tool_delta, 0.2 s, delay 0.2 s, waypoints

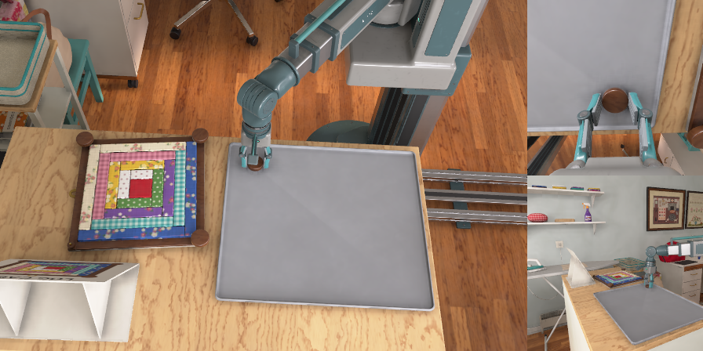R 13 1197 807, 0 100 -8, -100 0 4, 43. Camera 1220, 2 84 54, 100 -3 0

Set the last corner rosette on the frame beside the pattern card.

R501500490500500500490
